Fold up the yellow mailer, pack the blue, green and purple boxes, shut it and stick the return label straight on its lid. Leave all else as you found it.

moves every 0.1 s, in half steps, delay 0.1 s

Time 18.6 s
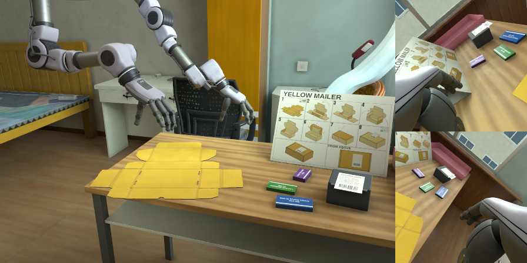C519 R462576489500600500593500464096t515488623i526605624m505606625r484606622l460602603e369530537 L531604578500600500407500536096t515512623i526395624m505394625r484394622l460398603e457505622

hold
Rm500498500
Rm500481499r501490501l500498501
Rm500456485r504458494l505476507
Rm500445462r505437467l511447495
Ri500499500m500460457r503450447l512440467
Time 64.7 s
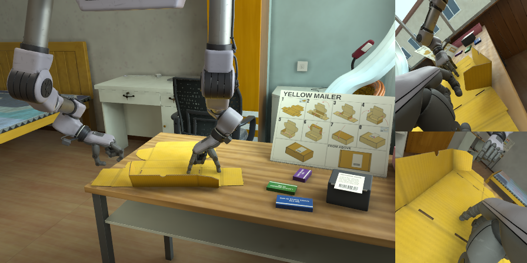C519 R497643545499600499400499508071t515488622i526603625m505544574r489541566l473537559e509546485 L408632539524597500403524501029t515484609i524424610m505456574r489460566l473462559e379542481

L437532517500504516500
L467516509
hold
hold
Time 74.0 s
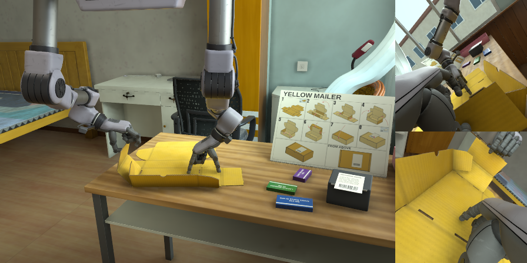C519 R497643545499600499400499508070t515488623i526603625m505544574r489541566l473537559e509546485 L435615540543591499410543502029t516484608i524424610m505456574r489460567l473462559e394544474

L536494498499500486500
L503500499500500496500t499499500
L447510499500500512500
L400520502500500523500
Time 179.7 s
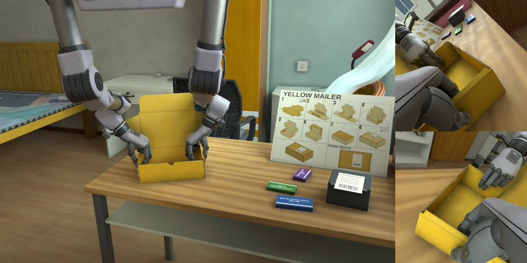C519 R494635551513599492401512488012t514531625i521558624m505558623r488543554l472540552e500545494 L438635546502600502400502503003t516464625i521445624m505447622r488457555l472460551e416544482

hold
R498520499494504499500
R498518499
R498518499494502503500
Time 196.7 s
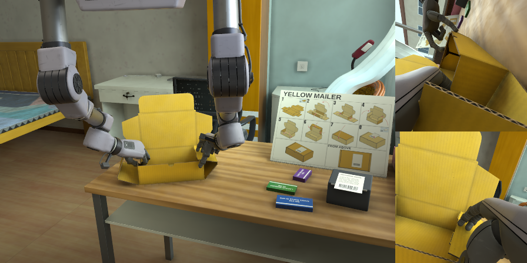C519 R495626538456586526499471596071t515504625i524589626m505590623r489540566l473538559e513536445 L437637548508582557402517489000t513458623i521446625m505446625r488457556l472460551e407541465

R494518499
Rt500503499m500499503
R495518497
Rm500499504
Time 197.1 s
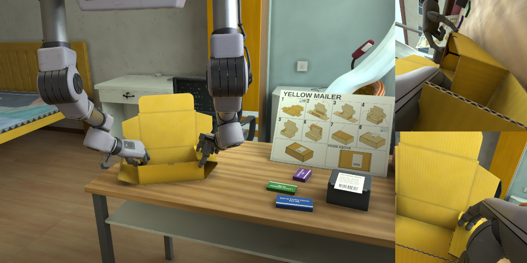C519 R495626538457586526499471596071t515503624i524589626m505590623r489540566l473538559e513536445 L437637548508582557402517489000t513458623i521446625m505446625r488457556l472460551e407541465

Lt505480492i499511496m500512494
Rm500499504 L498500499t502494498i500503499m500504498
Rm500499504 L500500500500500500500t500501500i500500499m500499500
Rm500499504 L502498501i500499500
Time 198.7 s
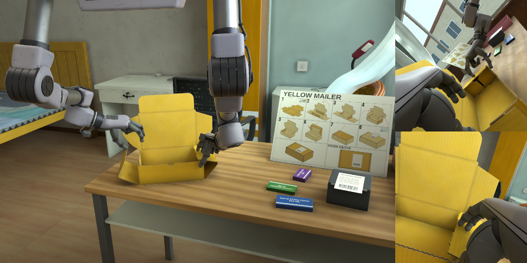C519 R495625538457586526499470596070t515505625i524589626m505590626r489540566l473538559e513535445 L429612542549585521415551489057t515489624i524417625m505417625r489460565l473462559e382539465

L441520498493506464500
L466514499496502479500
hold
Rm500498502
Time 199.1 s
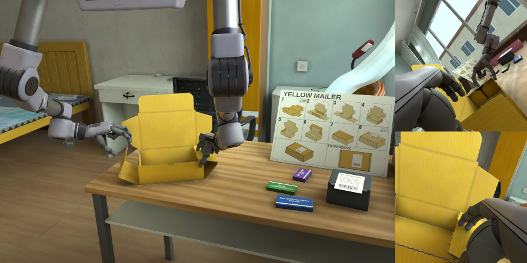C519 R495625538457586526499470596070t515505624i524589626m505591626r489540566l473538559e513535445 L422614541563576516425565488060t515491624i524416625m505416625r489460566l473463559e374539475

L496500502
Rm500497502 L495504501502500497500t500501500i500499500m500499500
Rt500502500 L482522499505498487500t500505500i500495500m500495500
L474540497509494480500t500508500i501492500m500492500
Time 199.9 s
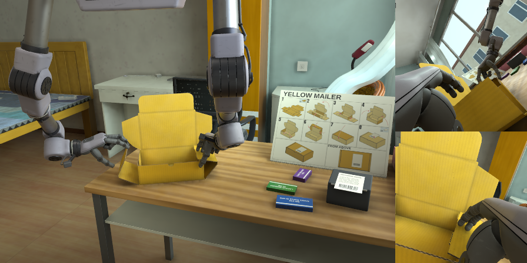C519 R495625539457586526499470596071t515504624i524589626m505590626r489540566l473538559e513536445 L419624541574562526438578490083t514502624i525404625m505404625r489460566l473463559e377542494

Rm500496501 L504512500
hold
hold
Rm500495502
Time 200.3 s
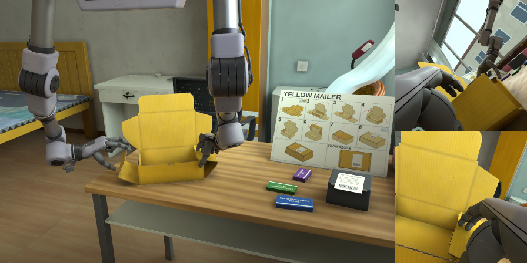C519 R495626539457586526499471596071t515504624i524589626m505591625r489540566l473538559e513536445 L420626541575562525439578490084t515503624i525404625m505404625r489460566l473463559e378543498

L502500501t500497500i500503500m500502500
L517504503t500494500i499507500m500505500
L535506504t500491500i499509500m500509500
L540500507500500504500t500490500i499510500m500510500
Rm500494502 L536492505497502510500t500501500i499510500m500511500
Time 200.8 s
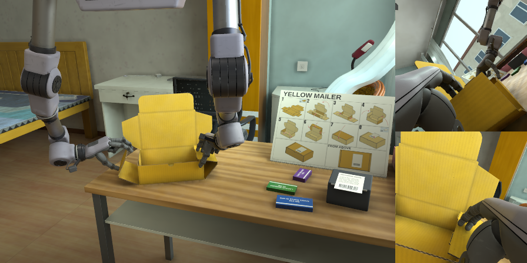C519 R495626539457586526499471596071t515504624i524589626m505590625r489540566l473538559e513536445 L425626542574562525438578490071t515497624i524412625m505411625r489460566l473463559e381544496

L539488504494504515500t500499500i500501500m500503500
L541488505492504521500t501482500i500505500m500502499r500500499l500500499
L540494507491504527500t502466498i499508500m500505499r500500497l500500497
Rt500503500 L538500506490504529500t503459495i499516499m500512497
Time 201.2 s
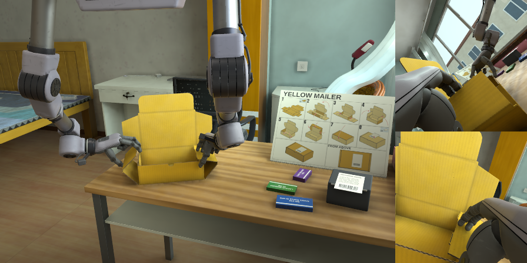C519 R495626539457586526499471596071t515504624i524589626m505590625r489540566l473538559e513536445 L433625542566573520428568489069t514498624i524414625m505415625r489460565l473463559e385544482

L537506508490504529500t504462495i499517499m500513498r500500497l500500497
Rm500494503 L534510508491504527500t505462495i498519499m500513498r500500497l500500498
Rm500493503 L528514507493502524500l500500498
R495520497492498502500 L520516505497500517500t504464495m500511498r500500497l500500498
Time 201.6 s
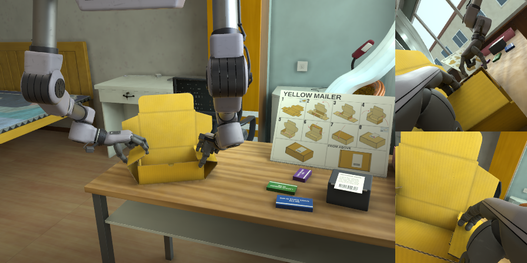C519 R495625539457586526499471596071t515504624i524589626m505591625r489540566l473538559e513536445 L437626543548587512414549487060t514494624i524417625m505421624r489460561l473462555e394544475

Rt501503500 L516518505499500513500m500509498l500499498
L514516504499500509500i499514499r500499497l500499498
Rt501504500m500493502 L511512504
hold
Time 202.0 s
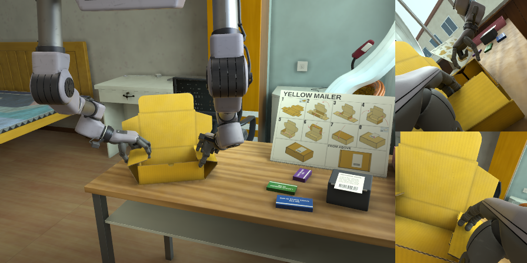C519 R495625539457586526500470596071t515504624i524589626m505590625r489540566l473538559e513536445 L438628543536593511408538486056t513493624i524419625m505424624r488460558l473462553e399544474

Rm500493502 Lr500499499l500499499
Rt501504501
L505504503t503475498i499509499m500504499
L495500501t501493500i500503500m500501500l500501500
L484496500502500485500t500501500i500499500m500499500r500501501l500501501
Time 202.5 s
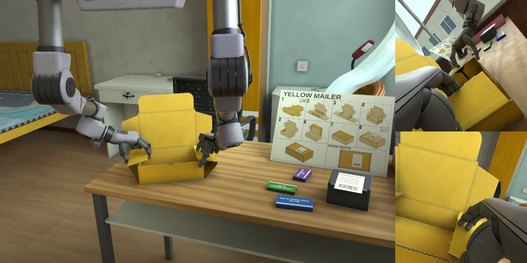C519 R495625539457586526500471596071t515504624i524589626m505590625r489540566l473538559e513536445 L438628543536593511408538486056t513493624i524419625m505424624r488458557l472461552e398544474

L480492498506502466500
Rm500492502 L479488497507502451500t500499500i500499500m500499500
Rt501505500 L476486498508500442500t500499500i500499500m500499500
L476488498507500444500t500501500i500498500m500497500
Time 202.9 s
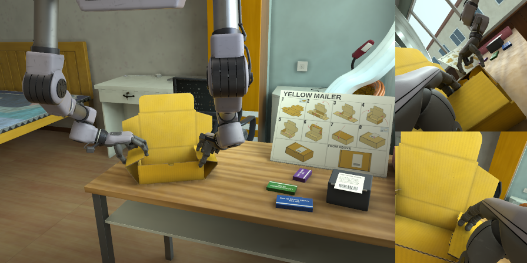C519 R496625539457586526499471596071t515504625i524589626m505590625r489540566l473538559e513536445 L436626543558580514420559488064t513498624i524416625m505422624r488459558l473462553e387544483

Rt500505500 L481492501506500462500t500499500i500498500m500497500
hold
Rm500493501 Lt500497500
L500498500500500500500t502494501i500504501m500501501r500501508l500501507
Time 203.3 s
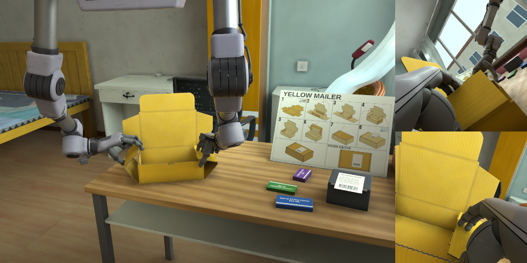C519 R496625539457586526499471596071t515504624i524589626m505590625r489540566l473538559e513536445 L433624543574565517435576490069t513500624i524413625m505418624r488459558l473462553e385544492

Lt502489501i499506500m500503500r500500506l500501505
L498500499t502487501i499507500m500505500r500499501l500499500
Rm500492502 Lt502485501r500500497l500500498
Lt502482500i500506500m500504499r500500497l500500498
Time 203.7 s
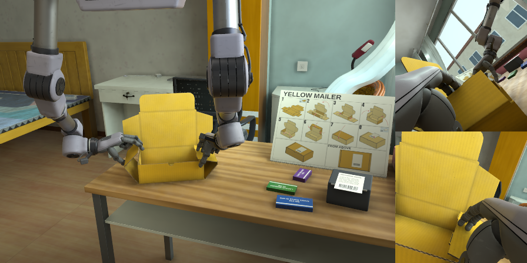C519 R496625539457586526499471596071t515504624i524589626m505590625r489540566l473538559e513536445 L434624543574565517435576490067t514500624i524415625m505421625r489459562l473462556e385544491

L502502501t502471499i499511500m500508498r500499497l500499498
L509504501499500502500t503462496i499516499m500513497r500499498l500499498
Rt500505500 L515504502499500506500t503462496i499516499r500499498l500499498
L520504502499500509500t504460495i499515499r500499498l500499498
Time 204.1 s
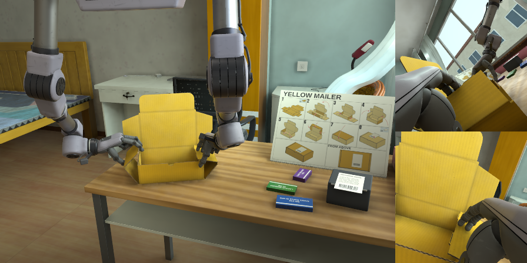C519 R495625539457586526500471596071t515504624i524589626m505590625r489540566l473538559e513536445 L434625543572567516434574489062t513499624i524418625m505425624r488459558l473461553e386545490

L521506503499500513500t504461495
Rm500491502 L524506502497500517500r500499498l500499498
L526508503497500526500
L529510503494500534500
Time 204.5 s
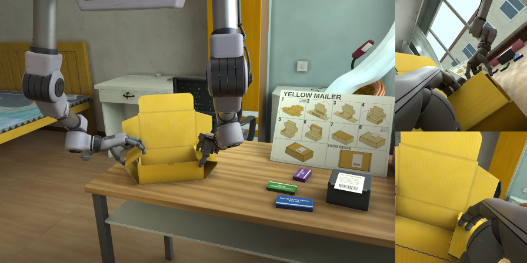C519 R495625539457586526500471596071t515504624i524589626m505590625r489540566l473538559e513536445 L435626543562577514424563488059t512497624i524420625m505426624r488457556l472460551e389544482

L528512504495500536500
L525512505496500535500
Rt501506501 L519508504498500520500
L512504503500500504500
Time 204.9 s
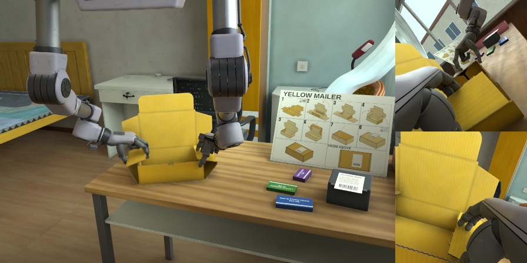C519 R495625539457586526500471596071t515504624i524589626m505590625r489540566l473538559e513536445 L438628543538592511409539486055t512493624i523421625m505427624r488457556l472460551e398544475

L508504502
hold
Lt503475498i499509499m500506499
Rm500490502 L502500501502500497500t501492500i500503500m500502500
L497496501501500498500t500501500i500499500m500499500
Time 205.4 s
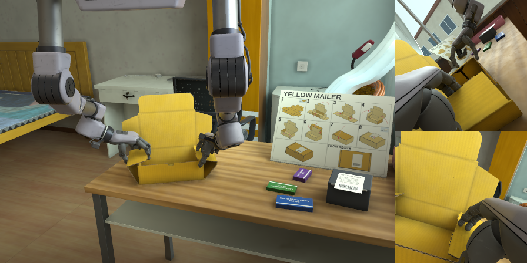C519 R495625539457586526499471596070t515504625i524589626m505590625r489540566l473538559e513536445 L438629543536593511408538486055t512493624i523420625m505426624r488457556l472460551e398544474

Rt500506500 L499496502
L501496503t500499500i500499500m500499500
L503496502t500499500
L505496503t500501500i500498500m500497500
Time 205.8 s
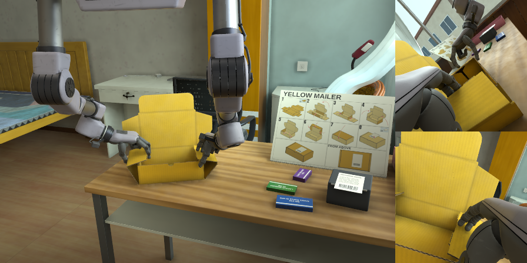C519 R495625539456586526499471596070t515504625i524589626m505590625r489540566l473538559e513536445 L438628543537592511409538486060t513497624i524418625m505425624r488457556l472460551e398544474

L505494503500500496500t501504500i501493500m500490500r500501503l500501502
Rt500505500 L502492504501500491500t502506500i501488500m500483500r500501505l500501504
Rt500505499 L497490501504500481500t502509500i501488500m500484501r500501506l500501504
Rm500490501 L494488499504500472500t502510500i501491500m500487501r500501506l500501505
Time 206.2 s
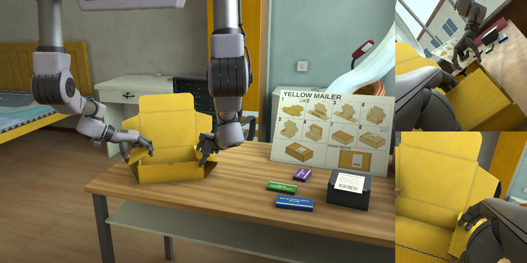C519 R495625539456586526499471596070t515504624i524589626m505590625r489540566l473538559e513536445 L439626544541590511410542486078t514503624i525408625m505411624r488458559l473461553e396544475

L489486496505500464500t502509499i501494501m500491501r500501505l500501504
Rt500506500 L488484497505500459500t502506498i500496500l500501504
L483486497506500457500t501502499r500501502
Rt500506501 L485490498505500464500t500499500
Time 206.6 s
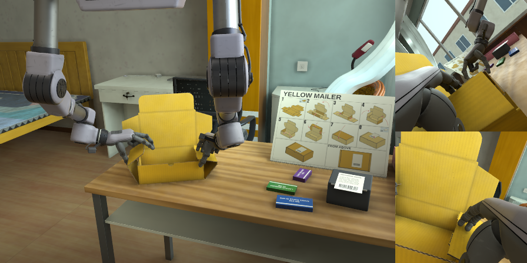C519 R495625539456586526499470596070t515504624i524589626m505589625r489540566l473538559e513536445 L439623543563576515424564488096t516514622i525400626m505400626r489459565l473462559e388544482

L488494500504500477500t500498500
Lt500496501
Lt500494501
Lt500492502
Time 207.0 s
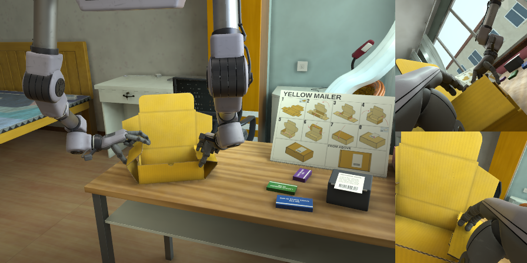C519 R495625539456586526499471596071t515504624i524589626m505590625r489540566l473538559e513536445 L437621543573566517434575490096t516513622i525400625m505400626r489460566l473462559e386544487

Lt499491502
hold
hold
Lt499497501
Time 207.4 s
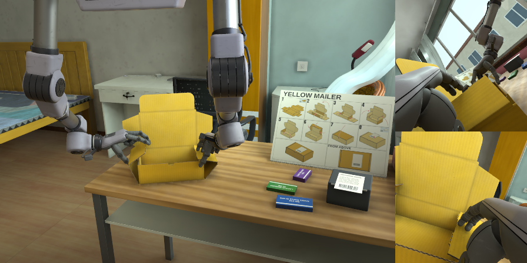C519 R496625539456586526499471596070t515504624i524589626m505590625r489540566l473538559e513536445 L437621543573567516434575490092t516506624i525400625m505400626r489460566l473462559e386545487

hold
Rt500507501 Lt499496502i500502500
L497502501501500494500t499497501i499506500m500504500
L497502501502500485500t499499500i499508500m500507500
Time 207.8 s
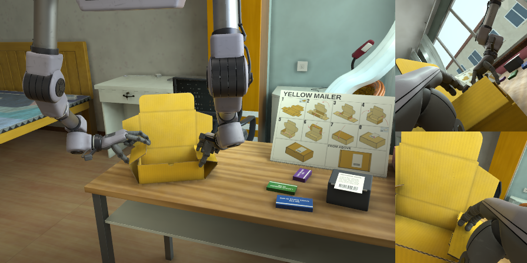C519 R495625539456586526499471596070t515504625i524589626m505590625r489540566l473538559e513536445 L437621543573566516434575490090t516506625i525401625m505400626r489460566l473462559e386545488

L499502502503500483500t499502499i499510500m500510499
L503502502503500488500i499510500m500511500
Rt500506500 L504504500501500494500t500501500i499510500m500511500
L502506501i499510500m500511500
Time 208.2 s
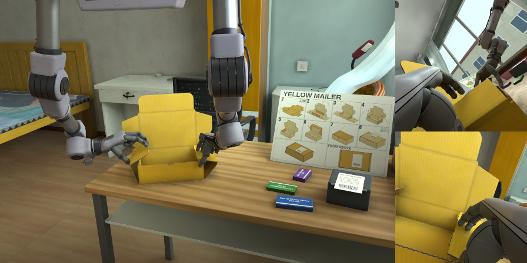C519 R495625539456586526499471596070t515504625i524589626m505590625r489540566l473538559e513536445 L438622543579558518442581491080t515508624i524414625m505412625r489460566l473462559e387545495

L498508499499500502500i500505500m500506500
L496508500i500505500m500505500
Rt499507500 L496508500500500504500t500494502i500501500m500501500
L496506500499500506500t500490502i500503500m500502499r500500499l500500499
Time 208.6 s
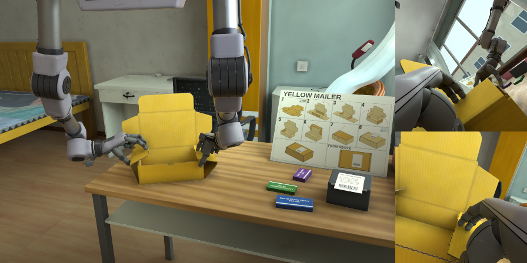C519 R495625539456586526499471596070t515504625i524589626m505590625r489540566l473538559e513536445 L438623543579559517442581491072t515509624i523422625m505421625r489460566l473462559e388545497

Rt499507499 L498506499499500506500t500490502i500503500m500502500r500499498l500500498
L498504499498500508500m500502500
L500504500498500511500r500500498
L498506499499500513500t500495500i500502500m500501500l500500499
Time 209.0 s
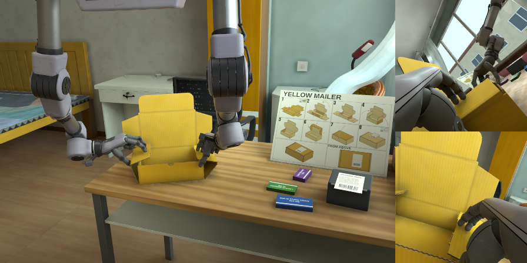C519 R495625539456586526499471596070t515504624i524589626m505590625r489540566l473538559e513536445 L437624543575564517437577490063t515501626i523424625m505423625r489459564l473462558e387545493

L500508500498500515500m500501500r500500499
Rt500506501 L500508500497500517500i500502500m500502500
L502506501497500521500i500503500
L504504500496500523500t500498500m500502500
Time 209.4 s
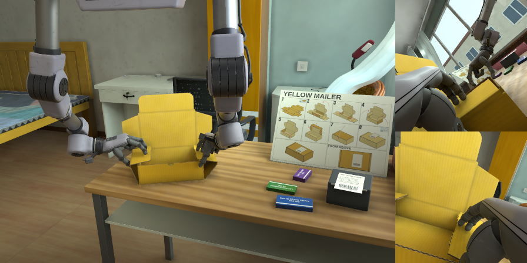C519 R495625539456586526500471596070t515504624i524589626m505590625r489540566l473538559e513536445 L437626543568572515429569489057t515497626i523425625m505425625r489459563l473462557e388545487

L504502500497500517500t501497500m500502500
Lt501497500i500502500
Lt501497500m500502500
Rm500489502 Lt500497500i500502500
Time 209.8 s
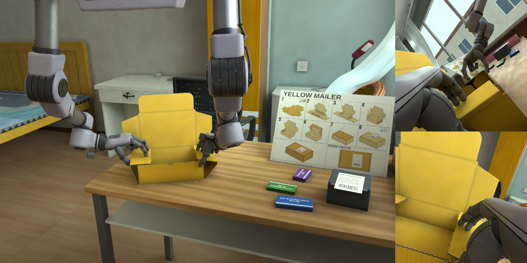C519 R495625539456586526499471596070t515504624i524589626m505590625r489540566l473538559e513536445 L438627543560578514422562488053t515496625i523428625m505427625r489459563l473462557e390545483

Lt500496500i500502500m500502500
Li500503499
Lt501492499i500496500m500497500
Lt503481498i501492500
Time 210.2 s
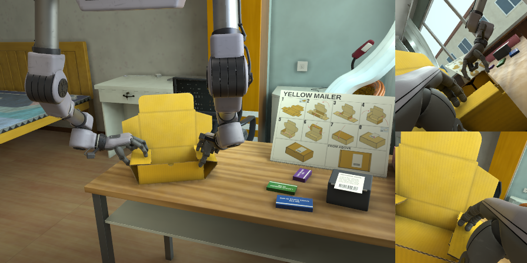C519 R495625539456586526499471596070t515504624i524589626m505590625r489540566l473538559e513536445 L438627543560578514422562488051t515495625i523429625m505429625r489459563l473462557e390545483

Rm500490501 Li501490500
Li500498500m500499500
Li500503500
Li500505500
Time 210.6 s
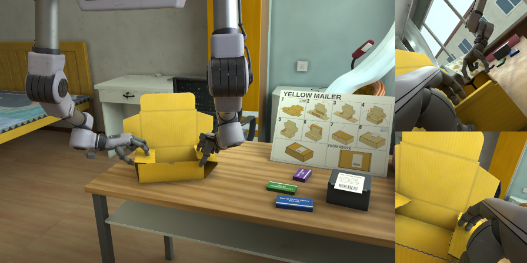C519 R496625539457586526500471596070t515504624i524589626m505590625r489540566l473538559e513536445 L438627543560578514422562488044t516482624i523421625m505424625r489459563l473462557e390545483

hold
Li500503500m500502500
Rt500507501 Li500504500
Li500505500m500501500
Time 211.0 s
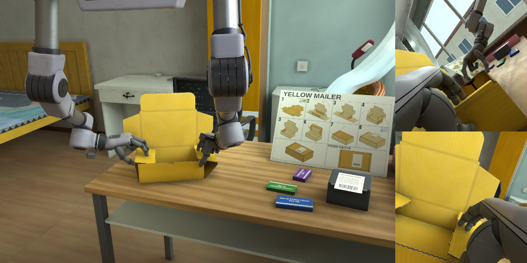C519 R496625539457586526500471596070t515504624i524589626m505590625r489540566l473538559e513536445 L438627543560578514422562488042t517482624i523425625m505425625r489459563l473462557e390545483

Li500505500
Rt500507500
Li500503500
Li500501500
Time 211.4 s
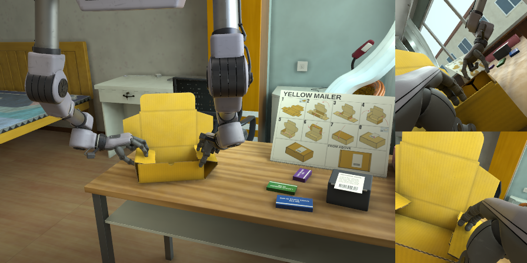C519 R496625539457586526500471596070t515505625i524589626m505590625r489540566l473538559e513536445 L438627543560578514422562488040t517482624i523428626m505425625r489459563l473462557e390545483

hold
Rt500506500 L499500502499500506500
Rm500489501 L502502504498500520500
L507506504495500532500i500498499
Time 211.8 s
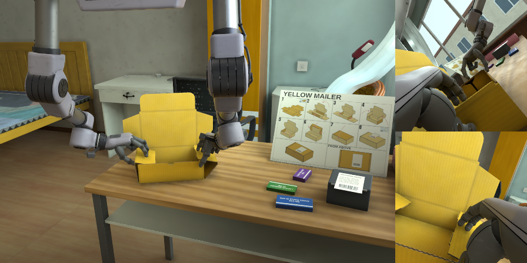C519 R495625539456586526500471596070t515504624i524589626m505590625r489540566l473538559e513536445 L438627543556582514419557488039t517481624i523427626m505425625r489459563l473462557e391545481

Rm500489500 L510510503495500536500i500497499
L510514503494500538500i500496499
L508518502493498540500t501495499i500497500
L506516501495498532500i500499500m500499500
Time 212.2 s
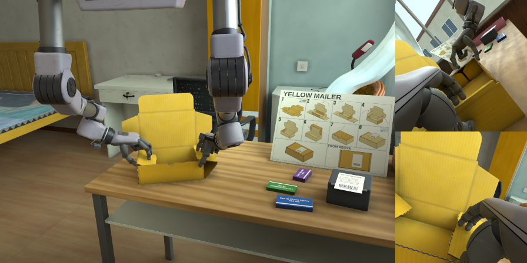C519 R495626539456586526499471596070t515504624i524589626m505590625r489540566l473538559e513536445 L439630544533594510407534486038t518477623i523423625m505425625r489459563l473462557e401544475

Rm500489501 Li500502500
hold
hold
L501506498497500512500t497499501m500502500r500500503l500500503
